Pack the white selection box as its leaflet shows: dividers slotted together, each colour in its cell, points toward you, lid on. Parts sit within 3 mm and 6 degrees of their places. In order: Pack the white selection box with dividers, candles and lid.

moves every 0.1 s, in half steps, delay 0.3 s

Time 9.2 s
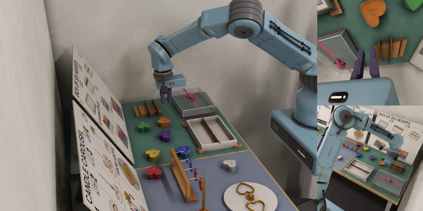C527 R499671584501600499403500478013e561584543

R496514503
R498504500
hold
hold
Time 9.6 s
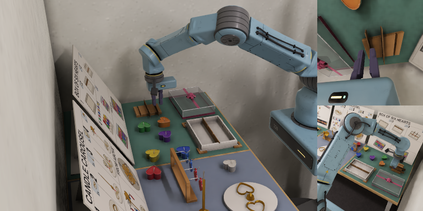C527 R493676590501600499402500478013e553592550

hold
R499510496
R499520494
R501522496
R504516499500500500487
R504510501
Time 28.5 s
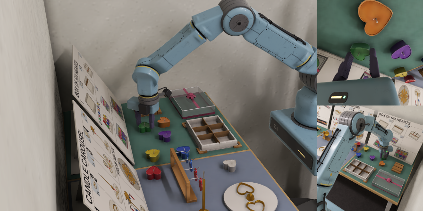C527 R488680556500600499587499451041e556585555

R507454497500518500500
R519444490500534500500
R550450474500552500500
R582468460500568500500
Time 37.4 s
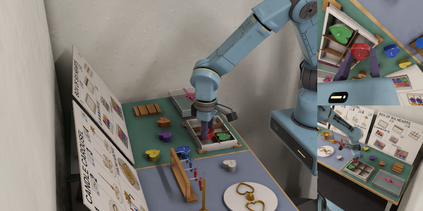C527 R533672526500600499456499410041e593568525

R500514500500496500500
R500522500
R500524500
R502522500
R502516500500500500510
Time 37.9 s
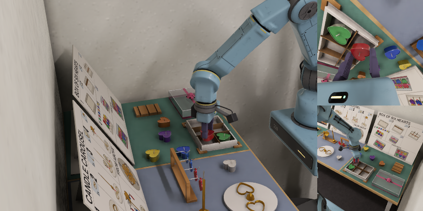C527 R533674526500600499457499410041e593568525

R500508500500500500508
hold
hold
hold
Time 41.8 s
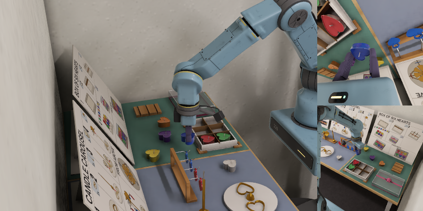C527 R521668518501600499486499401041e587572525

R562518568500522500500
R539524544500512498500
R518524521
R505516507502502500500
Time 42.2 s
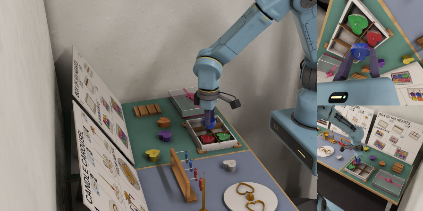C527 R538667537500600499461499408041e597562533

hold
hold
hold
hold
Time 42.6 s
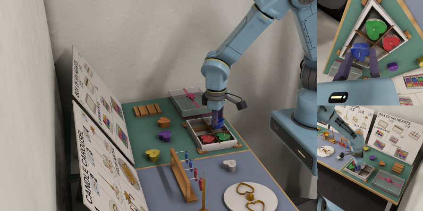C527 R543672543501600499455499411041e596561535

R500508500500498500500
R500516500
R500522500500498500500
R500524500
R500522500
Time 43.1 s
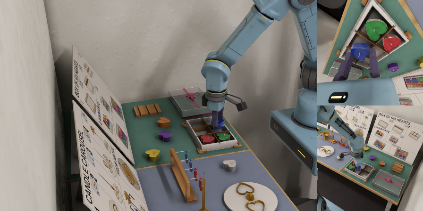C527 R543673543500600499456499410041e596561535

R500516500500500500510
R500508500500500500508
hold
hold
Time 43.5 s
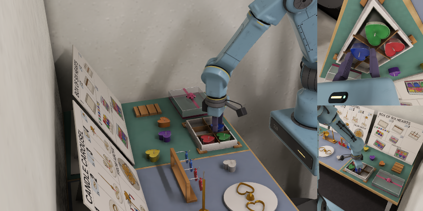C527 R543678543500600499457499410041e592564534

hold
hold
R500488498
R495472493500500500507
R470462479500494500500
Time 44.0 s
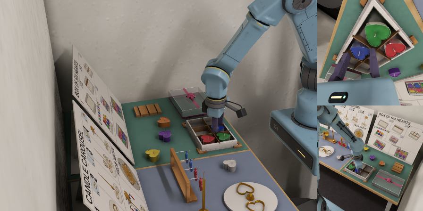C527 R543678543500600499457499410049e591564533

R444464464500486500500
R419480448500480500500e472530471
R400494435500478500500
R396502432500478500500
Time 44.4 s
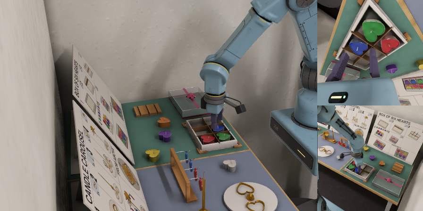C527 R540673541500600499458499409056e594563533

R396502432498476500500
R393502431498474500500
R396504434500478500500
R403508439500482500500
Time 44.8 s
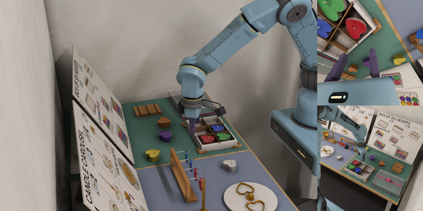C527 R521670528501600500473500404056e585571527

R419516446498486500500
R447522465498492502500
R475522484498496502500
R491514496
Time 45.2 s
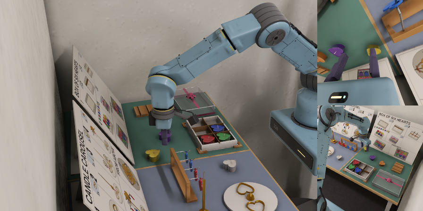C527 R499671513501600500489500401056e571587523

hold
hold
hold
hold
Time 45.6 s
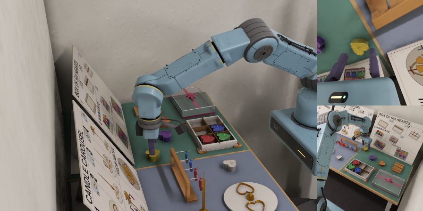C527 R491675508501600499493499400056e565595523

R500510500500504500500
R500520500500508500500
R500524502e500514490
R501518504500502500460
R502510502500500500460
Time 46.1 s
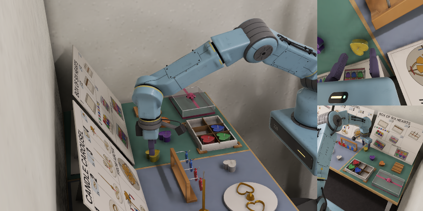C527 R491676508500600499492499400056e565595523

R500504502500500500460
R500500500500500500460
R498500500500500500490
R500500500500500500490
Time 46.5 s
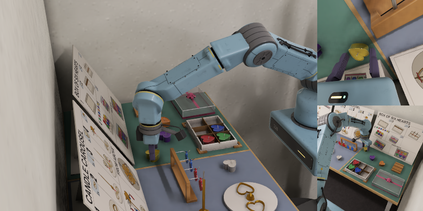C527 R491680509500600499490499401048e564597521

R500498500500500500490
R500486500
R500472502
R510450512500506500500
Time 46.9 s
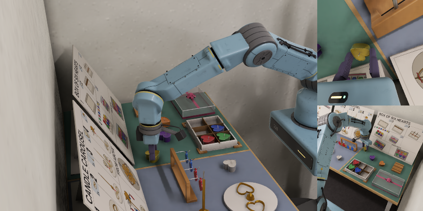C527 R491680509500600499490499401041e564597521

R523440526500512500500
R547452556500518500500
R567476583500520500500
R577490595500522500500
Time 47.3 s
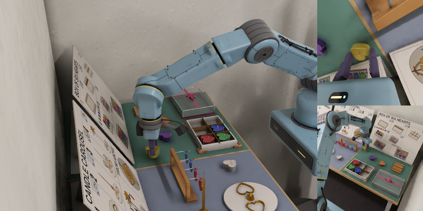C527 R492674510500600499488499401041e566593522

R579494597502524500500
R581498597502524498500e544446528
R579500593502520498500e538454529
R571508586502516500500e528462531
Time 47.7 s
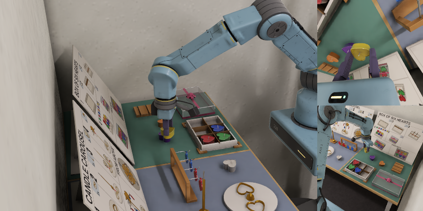C527 R505667526500600498474498404041e576578528

R561516574500514500500e518472529
R537522546
R518524521
R505516507
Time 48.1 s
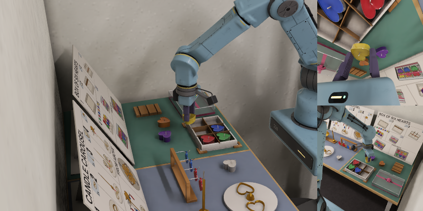C527 R522668546500600499459499409041e584568535

R501506504502502500500
R500500500
R500500498500500500500
hold
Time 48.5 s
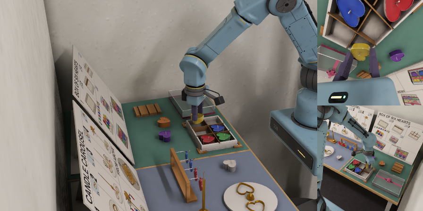C527 R527672552500600499456499410041e584566538

hold
R498506500500498500500
R498512500500496500500
R498520500
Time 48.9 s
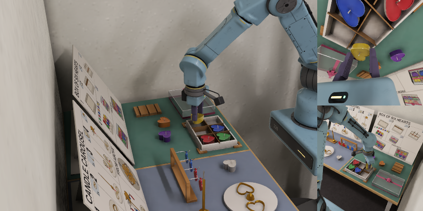C527 R527672553500600499456499410041e584567537

R500524500
R500522500
R500516502500500500510
R500508500500500500508
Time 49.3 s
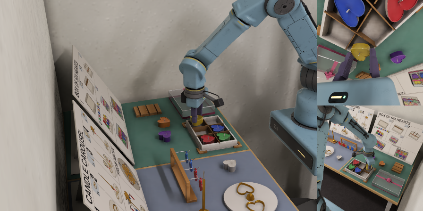C527 R526675553500600499457499410041e582568537

hold
hold
hold
hold
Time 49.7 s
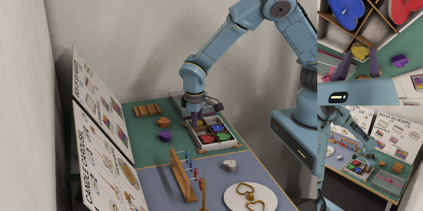C527 R526678553500600499457499410049e580569537

R500486498
R494472499500506500507
R469464510500526500500
R439466522500548500500
R410480531500562500500
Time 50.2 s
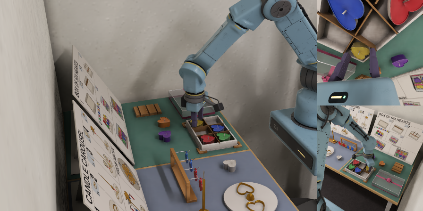C527 R526677552500600499457499410049e581569537

R391494539500568500500
R393508538500560500500
R410514531500548500500
R441520521500530500500
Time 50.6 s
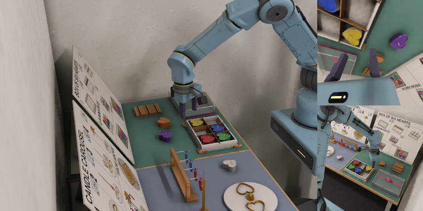C527 R514670556500600499431499428056e576573535

R471524509498512502500
R491516504498504502500
hold
hold
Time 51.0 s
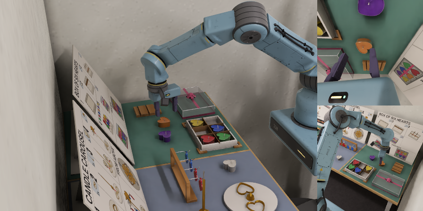C527 R495673563501600499410501457056e562587536

hold
hold
R500512500500498500500e497510493
R500522500
R500524498
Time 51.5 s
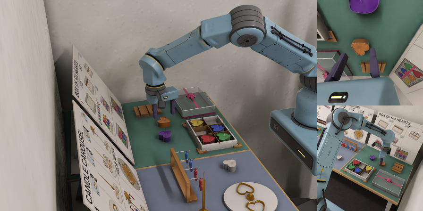C527 R494675563500600499409500458056e561588537

R502518500500500500460
R502512500500500500460
R500504500500500500460
R500500502500500500460
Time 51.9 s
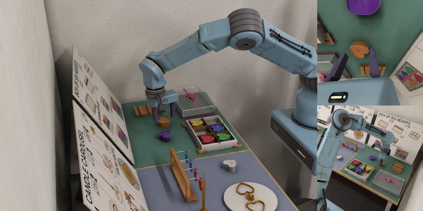C527 R494678563500600499409500458056e560591536

R500500500500500500490
R500500500500500500490
R500498500500500500490
R500486500
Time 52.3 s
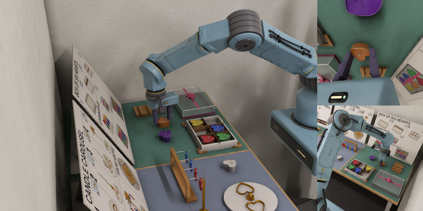C527 R494680563500600499409500458041e559591536

R502470498500498500500
R513452492500484500500
R527442481500470500500
R557452459500458500500
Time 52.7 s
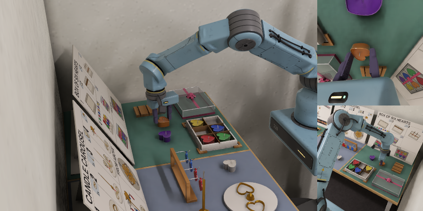C527 R494679563500600499409500458041e560591536

R584476439502450500500
R600490428502446500500
R599498430500448498500
R590506436500456498500
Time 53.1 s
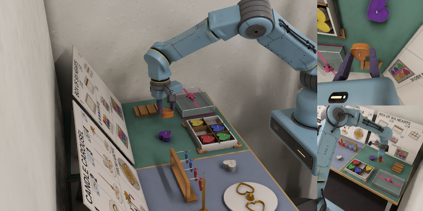C527 R501669559500600498420499440041e568580536

R577514445500466500500
R550520464500480500500
R525522483e508504486
R509516494
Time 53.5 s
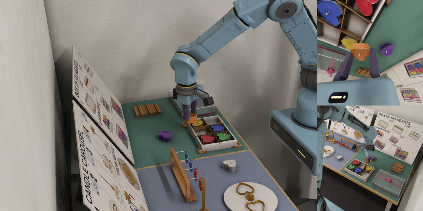C527 R522668544500600499448499415041e585568533

R502506498500500500500
hold
hold
hold
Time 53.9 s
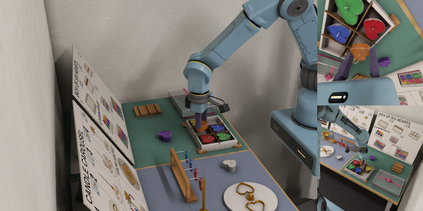C527 R529672539500600499455499411041e588567531

R502504502500498500500
R503512504
R503520504
R500526502
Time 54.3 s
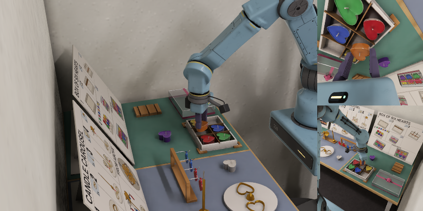C527 R529672539500600499456499410041e588567531

R500522502
R500516502500500500510
R500508500500500500508
hold
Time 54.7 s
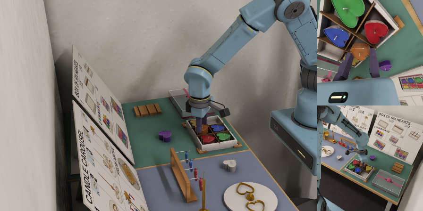C527 R529677540500600499456499410041e586569530

hold
hold
hold
R500488498
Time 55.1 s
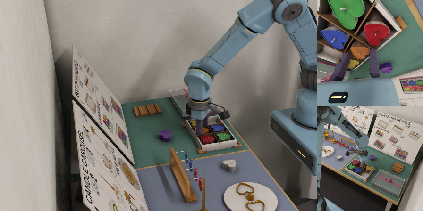C527 R530678540500600499456499410049e585570530

R495476497500496500507
R479466496500480500500
R454466494500462500500
R423478492500452500500
R402492490500448500500
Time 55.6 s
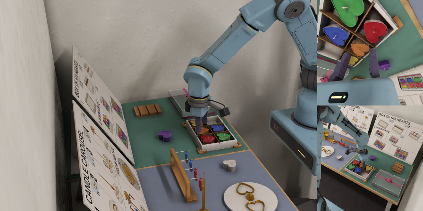C527 R529675539500600499459499409053e586569531

R407508491500452500500
R425516492500460500500
R452522495500476500500
R477522496e478524494
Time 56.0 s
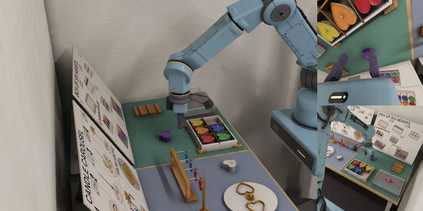C527 R511670537500600499494499400056e579572534

R492514500e491514494
R498506498500500500500e497504496
hold
hold
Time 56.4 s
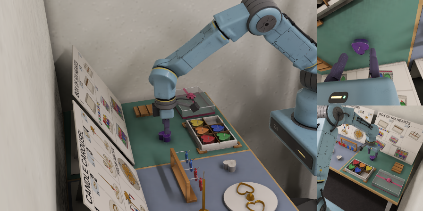C527 R503674536500600499509499400056e570579535

hold
R500512502500498500500
R500522502500496500500
R500524502500496500500
R500518502500498500460
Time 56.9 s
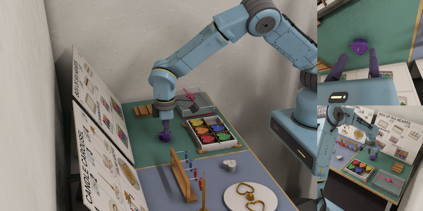C527 R502675536501600499509499400056e569580535

R500512502500500500460
R500504502500500500460
R500500500500500500460
R500500500500500500490
